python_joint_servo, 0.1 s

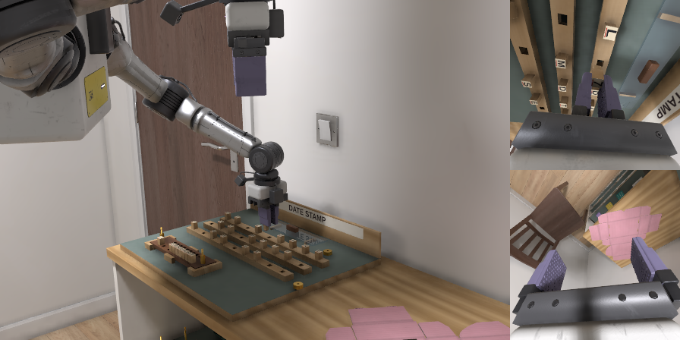R joints 139 75 -120 126 -70 98 -131, 365 -367 1401, 0 0 -100, 0 100 0, 94. L joints 31 57 -63 89 59 -66 -25, 432 404 928, 0 0 -100, 83 55 0, 13. Torso joints 662. Base. Camera 332 -1241 1513, 4 96 -26, 100 -5 -4
right.servo_j([2.427, 1.315, -2.098, 2.201, -1.229, 1.702, -2.289])
right.gripper.move(0.094)
left.servo_j([0.534, 0.987, -1.091, 1.554, 1.030, -1.147, -0.438])
left.gripper.move(0.013)
torso.move(0.662)
base.move(0.000, 0.000, 0.000)

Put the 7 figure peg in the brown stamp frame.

right.servo_j([2.427, 1.316, -2.098, 2.201, -1.229, 1.703, -2.288])
left.servo_j([0.475, 1.073, -1.088, 1.709, 1.007, -1.141, -0.350])
left.gripper.move(0.000)
